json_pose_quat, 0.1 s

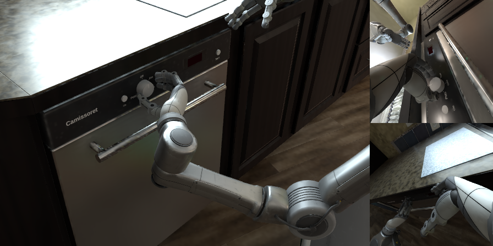R 543 4 953, 29 79 -54, 82 -50 -27, 104, tips 9 -10 133, 25 112 135, 7 113 135, -11 113 131. L 728 201 814, 92 -40 0, 39 90 -20, 49, tips 13 -19 134, 25 -83 135, 6 -83 135, -11 -83 131. Camera 337 967 1357, 29 -74 -60, -93 -37 0
{"right": {"position": [0.543, 0.004, 0.953], "rotation": [0.332, -0.795, -0.375, -0.342], "gripper": 0.104, "thumb": [0.009, -0.010, 0.133], "index": [0.025, 0.112, 0.135], "middle": [0.007, 0.113, 0.135], "ring": [-0.011, 0.113, 0.131]}, "left": {"position": [0.728, 0.201, 0.814], "rotation": [0.673, 0.075, 0.704, -0.214], "gripper": 0.049, "thumb": [0.013, -0.019, 0.134], "index": [0.025, -0.083, 0.135], "middle": [0.006, -0.083, 0.135], "ring": [-0.011, -0.083, 0.131]}}

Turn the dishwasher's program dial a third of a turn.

{"right": {"rotation": [0.332, -0.795, -0.376, -0.342]}, "left": {"position": [0.737, 0.197, 0.815], "rotation": [0.673, 0.075, 0.704, -0.213], "gripper": 0.041, "thumb": [0.014, -0.022, 0.134], "index": [0.025, -0.078, 0.135], "middle": [0.006, -0.079, 0.135], "ring": [-0.011, -0.079, 0.131]}}
